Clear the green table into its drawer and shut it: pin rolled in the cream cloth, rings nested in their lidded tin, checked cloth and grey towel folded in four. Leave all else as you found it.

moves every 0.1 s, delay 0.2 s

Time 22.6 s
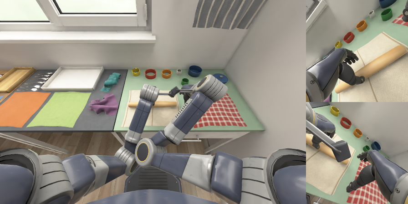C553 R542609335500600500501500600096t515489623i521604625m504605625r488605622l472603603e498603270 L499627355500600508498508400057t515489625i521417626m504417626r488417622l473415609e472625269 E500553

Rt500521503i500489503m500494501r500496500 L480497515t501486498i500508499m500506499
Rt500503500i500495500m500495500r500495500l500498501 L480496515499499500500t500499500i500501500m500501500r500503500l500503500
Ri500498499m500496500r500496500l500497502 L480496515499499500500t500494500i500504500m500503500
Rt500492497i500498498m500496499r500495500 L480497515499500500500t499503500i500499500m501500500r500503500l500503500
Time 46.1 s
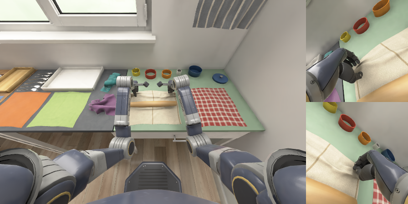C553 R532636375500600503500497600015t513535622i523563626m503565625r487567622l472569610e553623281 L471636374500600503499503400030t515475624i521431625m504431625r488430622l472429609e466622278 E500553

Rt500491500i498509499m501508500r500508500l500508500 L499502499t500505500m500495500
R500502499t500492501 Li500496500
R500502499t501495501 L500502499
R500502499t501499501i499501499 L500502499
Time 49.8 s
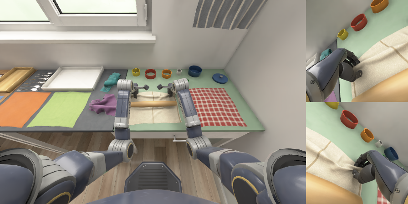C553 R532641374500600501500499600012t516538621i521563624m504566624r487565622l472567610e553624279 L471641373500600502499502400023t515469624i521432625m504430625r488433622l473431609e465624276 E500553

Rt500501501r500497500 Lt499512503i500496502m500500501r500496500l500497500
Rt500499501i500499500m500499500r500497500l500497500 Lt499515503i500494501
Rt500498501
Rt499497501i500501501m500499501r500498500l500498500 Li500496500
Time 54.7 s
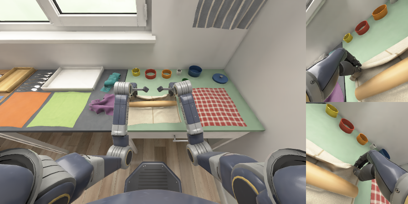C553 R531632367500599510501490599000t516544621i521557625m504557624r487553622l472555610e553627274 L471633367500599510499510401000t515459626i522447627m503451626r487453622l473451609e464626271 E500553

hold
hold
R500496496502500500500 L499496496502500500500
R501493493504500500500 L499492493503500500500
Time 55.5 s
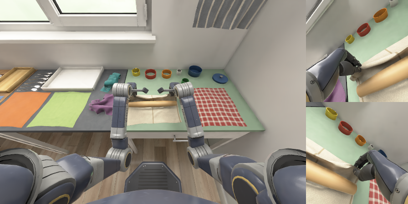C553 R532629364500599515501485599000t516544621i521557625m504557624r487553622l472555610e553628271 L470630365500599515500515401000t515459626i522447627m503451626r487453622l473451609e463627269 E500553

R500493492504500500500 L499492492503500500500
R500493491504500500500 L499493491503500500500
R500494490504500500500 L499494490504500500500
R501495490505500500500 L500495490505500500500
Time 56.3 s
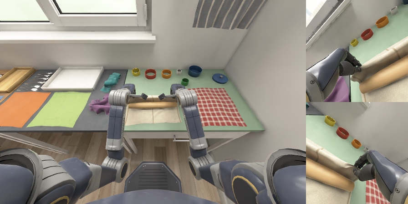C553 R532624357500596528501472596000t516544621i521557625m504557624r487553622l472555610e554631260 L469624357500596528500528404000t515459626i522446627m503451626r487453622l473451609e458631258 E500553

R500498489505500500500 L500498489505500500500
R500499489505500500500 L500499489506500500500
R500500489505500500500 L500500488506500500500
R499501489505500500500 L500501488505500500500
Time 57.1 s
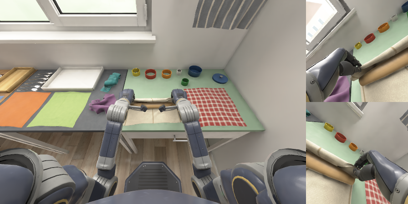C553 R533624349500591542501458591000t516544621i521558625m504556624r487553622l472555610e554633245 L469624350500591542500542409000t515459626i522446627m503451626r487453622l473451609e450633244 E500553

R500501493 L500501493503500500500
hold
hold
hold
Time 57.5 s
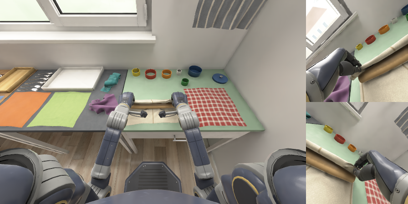C553 R532625346500588547501453588000t516544621i521558625m504556624r487553622l472555610e554633236 L469624347500588547500547412000t515459626i522446627m503451626r487453622l473451609e445633237 E500553

hold
R501502495502500500500 L500502496503500500500
R501504492505500500500 L500504492505500500500
R500505491506500500500 L500505491505500500500
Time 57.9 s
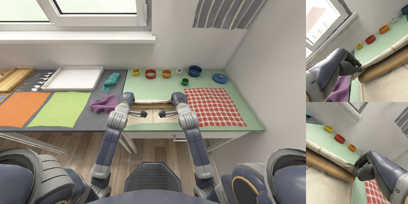C553 R532625346500588547500453588000t516544621i521558625m504556624r487553622l472555610e554633236 L469625346500588547500547412000t515459626i522446627m503451626r487453622l473451609e445633237 E500553

R500505491505500500500 L500505491505500500500
R500506492505500500500 L500507492505500500500
R500506493505500501500 L500507493505500500500
R500507493504500500500 L500507493505500500500
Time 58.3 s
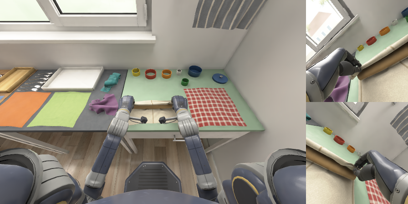C553 R533627343500584554500446584000t516544621i521558625m504556624r487553622l472555610e555631227 L469627343500584554500554416000t515459626i522446627m503451626r487453622l473451609e439631230 E500553

R501507494504500500500 L500506494504500500500
R501507494504500500500 L500507495503500500500
R500508495503500500500 L500508495503500500500
R500508495503500500500 L500508495503500500500
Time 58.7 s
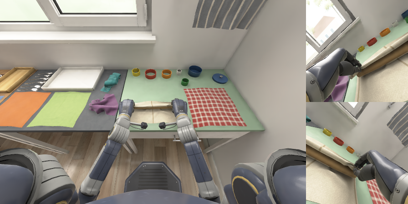C553 R533630341500580559501441580000t516544621i521558625m504557624r487553622l472555610e555629219 L469630341500581559500559419000t515459626i522446627m503451626r487453622l473451609e434629224 E500553

R500508495503500500500 L500508495503500500500
R500508495503500500500 L500508495503500500500
R500507496503500500500 L500508495503500500500
R500504497 L500505497
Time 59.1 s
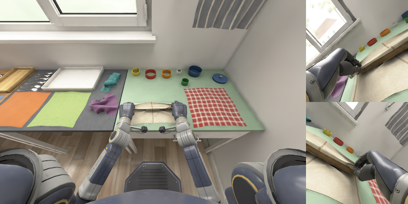C553 R533634339500577563500437577000t516544621i521558625m504557624r487553622l472555610e553627212 L469634339500577563500563423000t515459626i522446627m503451626r487453622l473451609e432627219 E500553

hold
R500501500
hold
hold
hold
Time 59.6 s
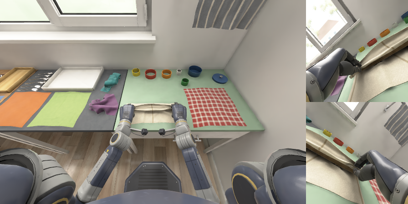C553 R532635339500576564501436576000t516544621i521558625m504556624r487553622l472555610e552626211 L470635339500576564500564424000t515459626i522446627m503451626r487453622l473451609e431627218 E500553

hold
R500501500
hold
hold
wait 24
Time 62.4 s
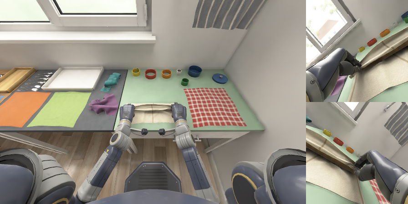C553 R532635339500576564501436576000t516544621i521558625m504556624r487553622l472555610e552626211 L469635339500577564500564423000t515459626i522446627m503451626r487453622l473451609e431627218 E500553

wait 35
R500502499 L500502498
R500503497 L500504497
R500504495t501510496 L499505496
R500504495 L499506496e494497497
R500505496 L500506496e494498497
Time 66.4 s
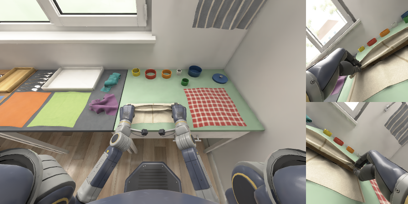C553 R532636338500576564501436576000t516544621i521558625m504556624r487553622l472555610e552625209 L469636338500576564500564424000t515459626i522446627m503451626r487453622l473451609e431626217 E500553

R500505497 L500506496
R500504497 L500505496
R500504496 L500504496
Rm500497499
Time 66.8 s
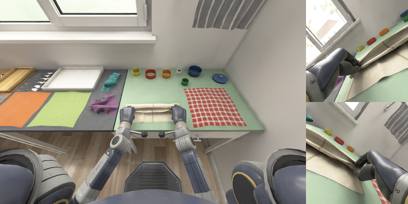C553 R532638336500576564501436576000t516544622i521558625m504556624r487553622l472555610e551624208 L469638336500577564500564423000t515459626i522446627m503451626r487453622l473451609e429625216 E500553

hold
L500500500
hold
Lm502507496
R501499499 Lt502481493i498511495m502504497r500497500l499498501
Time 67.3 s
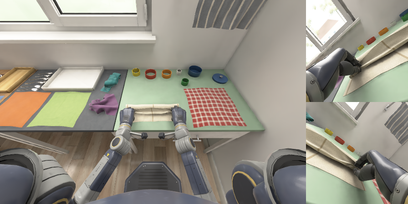C553 R532639335500577564501436577000t516544622i521558625m504556625r487553622l472555610e550623206 L469639335500577564500564423000t515459626i522446627m503451626r487453622l473451609e429625215 E500553

L500499499t501490496i499507497m501501498l500497501
R500499499t500505498i500494498m500498499r500501500l500501500 L500498499t500505498i499493500m501491499r500492500l499490500
R500499499t499496501i500499500m500502500r500506500l500505500 L501498499t500500499i499503499m500498499r500496500l500496500
R500499498t499490503i500503501m500504501r500508500l500506499 L501498499t500508498i499495498m500490499r500489500l500493500
R500499498t499487503i500505501m500506501r500508500l500508500 Lt500505499i499499498m500496500r500495500l500496500
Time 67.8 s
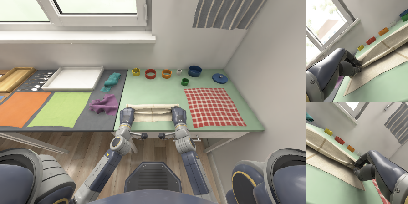C553 R532639335500576564500436576000t516544622i521558625m504556625r487553622l472555610e550623206 L469639335500577564500564423000t515460625i522445626m504448626r487450622l473447609e429625215 E500553

R500498499t500489502i500506501m500506501r500506500l500507500 L500498499t500511499i499491498m500489500r500491500l500492500
Rt500495500i500503500 L500498498t500505500i500495500r500496500l500494500
R501499499t500496500i500503500m500504500r500504500l500504500 Lt500505501i501494501m500490500r500494500l500493500
R501499498t500498500 Lm500497500r500496500
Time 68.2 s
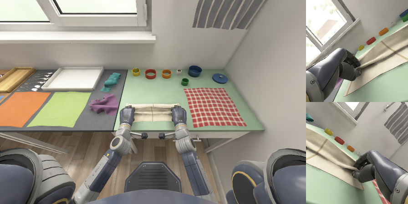C553 R532638335500577564501436576015t515532625i521562626m504562625r487562622l472564609e550623206 L469638335500577564500564423011t515467624i520441624m504440625r487441622l472440609e429625215 E500553

L501499499m500500501l500497500
R500500499499501499500
hold
R500499500500500500500
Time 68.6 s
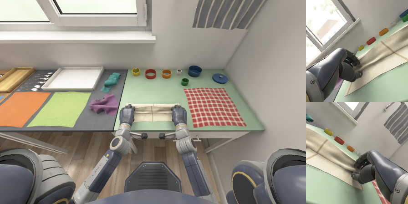C553 R533638334500577564501436577022t515528624i521565626m504565625r487566622l472567609e550623206 L470638335500577564500564423022t515472625i521435625m504434625r487434622l473433609e428624215 E500553

hold
hold
R500499495t500499500i500501500l500501500 L500500496i500499500r500499500l500499500
R500499491499500500500m500501500r500501500 L499499491499501500500t500501500i500498500m500499500
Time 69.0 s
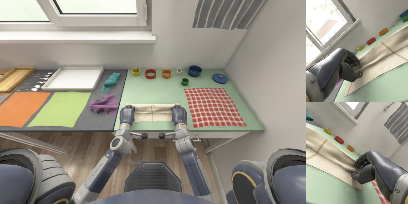C553 R533638334501577564501436577022t515528624i521565626m504565625r487566622l472568609e550623206 L470638335500577564500564423022t515472625i521435625m504435626r487434622l473432609e428624215 E500553

R500499489l500501500 L499498489l500499500
R500498490499500500500t500499500i500502500m500502500r500502500l500502500 L500498490498500500500t500502500m500498500r500499500l500499500
R500498490t500499500r500501500 L500499490t500501500l500499500
R500497491498500500500t500499500 L500497490498500500500
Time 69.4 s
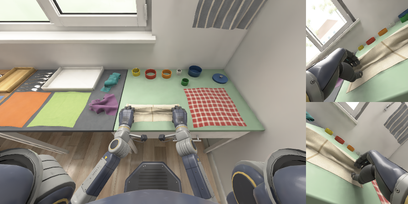C553 R533638331501577563501437577023t515528624i521566626m504566625r487567622l472568609e550621203 L469637332501577564499564423024t515472625i521434625m504434626r487433622l473432609e427623212 E500553

R500496491497500500500 L500495491498500500500
R500494492497500500500 L500494492497500500500
R500492492496500500500 L500492493495500500500
R500491493495500500500 L500491493495500500500
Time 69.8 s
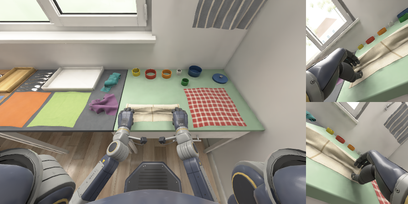C553 R533636327501580560501440580026t515527624i521568626m504567625r487568622l472570609e552619200 L469636327501579561499561421025t515473625i521433625m504433626r487433622l473431609e425621210 E500553

R500491493495500500500 L501490493495500500500
R500491493495500500500 L500491493495500501500
R500494496 L500494495
L500498498499500500500
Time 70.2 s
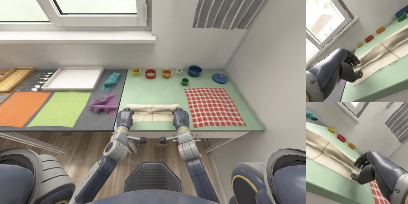C553 R532633324501584555501445584026t515527624i521568626m504567625r487568622l472570609e555620201 L469632324501584555499555416025t515473625i521433625m504433626r487432622l473431609e424621211 E500553

R500500499
hold
B499500500
B491501500
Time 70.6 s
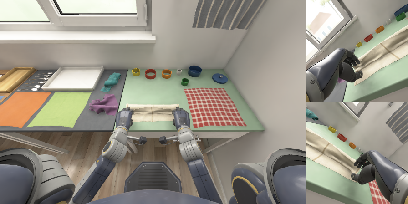C553 R532632323501585553501447585026t515527624i521568626m504567625r487568622l472570609e556620201 L469632323500585553499553415025t515473625i521433625m504433626r487432622l473431609e424621212 E500553

B476502500
B461502500
B452503500
B452503500
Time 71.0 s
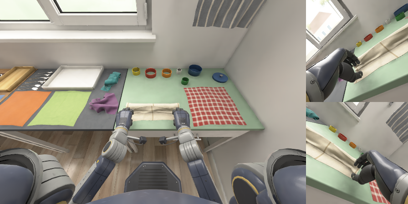C553 R532632322501585553501447585026t515527624i521568626m504567625r487568622l472570609e555619195 L469632322500585552499552415025t515473625i521433625m504433626r487432622l473431609e423621206 E500553

B460503500
B474502500
hold
hold
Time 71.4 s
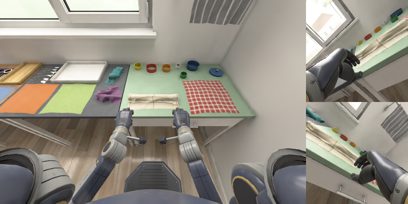C552 R532631324501584554501446584026t515527624i521568626m504567625r487568622l472570609e555620202 L469631324500584554499554416025t515473625i521433625m504433626r487432622l473431609e424622213 E500553

hold
hold
hold
L500499497
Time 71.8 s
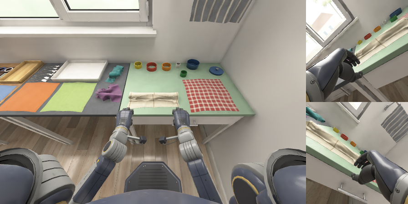C553 R532632323501585553501447585026t515527624i521568626m504567625r487568622l472570609e555620200 L469632323500585553499553415025t515473625i521433625m504433626r487432622l473431609e424622211 E500553

hold
hold
hold
hold
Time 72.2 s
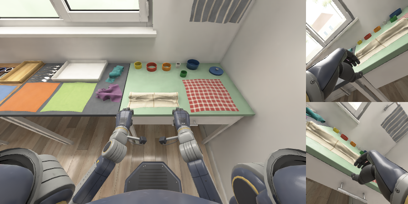C553 R532632323501585553501447585026t515527624i521568626m504567625r487568622l472570609e556620201 L469632323500585553499553415025t515473625i521433625m504433626r487432622l473431609e424621212 E500553

R508490504497500500500t500498500i500502500m500502500r500502500l500502500 L507488513495500500500t500505500i500494500m500495500r500495500l500494500
R516481509495500500500t500496500i500503500m500503500r500504500l500503500 L515477527490499500500t500504500i500496500m500497500r500496500l500496500
R518478512494500500500m500503500l500503500 L522475533489500500500t500511500i500489500m500489500r500489500l500489500
R519479512493500500500t500497500i500503500m500503500r500503500l500503500 L523479533489501500500t500503500i500498500m500498500r500497500l500498500
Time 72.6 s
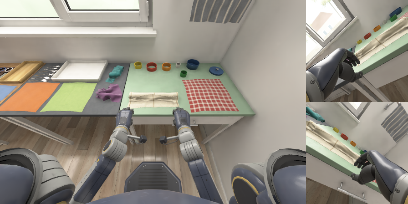C552 R534630324501585552501448585026t515526624i521568626m504568625r487568622l472570609e556621203 L470630326500586551500551414027t515474625i521432625m504432626r487432622l473429609e427624216 E500553

R518478511494500500500t500497500i500503500m500503500r500502500l501503500 L525484531489501500500t500509500i500491500m500491500r500491500l500492500
R518478510494500500500t500497500m500503500r500503500l501503500 L528490530490500500500t501502500i500498500m500498500r500498500l500498500
R519479511494500500500t500496500i500503500m500503500r500503500l500503500 L531495530491500500500t501509500i500491500m500491500r500491500l500493500
R520481511494500500500m500503500r500503500l500503500 L532497530492500500500t500502500i500498500m500498500r500498500l500498500
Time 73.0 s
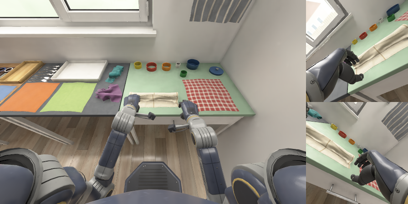C553 R542620329501590543501457590036t515522624i521572626m504572625r487573622l472575609e554631223 L481621341500594533499533406046t514484625i521422625m504422626r487422622l473420610e453633251 E500553

R521483512494500500500t500496500i500504500m500503500r500503500l500504500 L532498530492500500500t500509500i500492500m500492500r500492500l500493499
R522485512494500500500m500503500r500503500 L531499529492500500500t500503500i500498500m500498500r500498500l500497500
R523487513494500500500t500496500i500504500m500504500r500504500l500504500 L527502525493500500500t500507500i500493500m500493500r500493500l500495500
R524488513495500500500l500502500 L521505520494500499500
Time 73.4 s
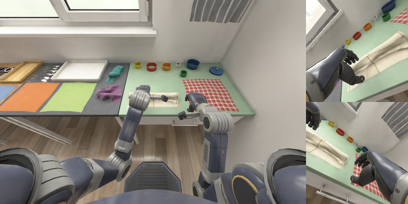C553 R551612334500594534501466594043t515518624i521576626m504576625r487576622l473579609e552633246 L495620353500598520499520402060t515490625i521416626m504416626r487415622l473414609e467626269 E500553

R524488513495500500500t500495500i500504500m500504500r500504500l500504500 L513509513496500499500l500497499
R524488513495500500500t500497500 L505512508
R523488513495500500500t501495500i500505500m500504500r500505500l500504500 L502514505499500500500
R521489512495500500500m500503500l500503500 L501514503
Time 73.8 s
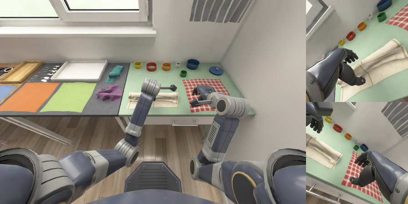C553 R561608339500596527500473596050t514514624i521579626m504580625r487580622l472582609e554631260 L503623361500599512499512401069t515495625i522411625m504411626r487410622l473411609e471622274 E500553

R513493507 L500509501
R505497502499501499500t500499500 L499503500500500500500
hold
hold
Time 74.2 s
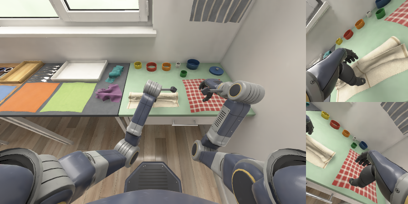C553 R570604343499598521500479598059t515510624i521584626m504584625r487585622l472587609e558626274 L504629362500599511499511401070t515496625i522411625m504410626r487410622l473410609e471623273 E500553

hold
hold
R498499499
hold
hold
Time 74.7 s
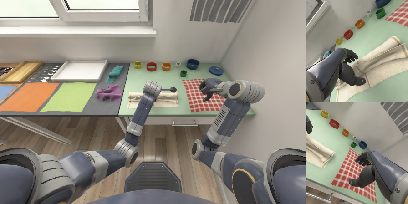C553 R570604344500598521501479598060t515509624i521584626m504584625r487585622l472587609e558626274 L504629363500599511499511401070t515496625i522411625m504410626r487410622l473410609e471623274 E500553

hold
L499500497497499500500
L499501495494499500500
L499501494493500499500
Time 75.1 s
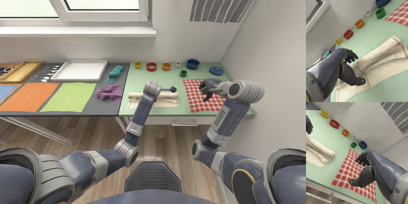C553 R569604344500598521501479598060t515509624i521584626m504584625r487585622l472587609e558626274 L504629362500600509500509400070t515496625i522411625m504410626r487410622l473410609e471623274 E500553

L499501494493500499500
L499500493
L499500493
R499499498 L500500492
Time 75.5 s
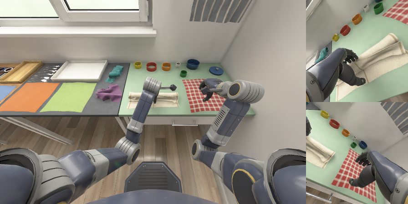C553 R569604344500598521501479598060t515509624i521584626m504584625r487585622l472587609e558626274 L504629359500600500500500400070t515496625i522411625m504410626r487410622l473410609e472621276 E500553

L500500492
L500501493
L499501493
L499502493
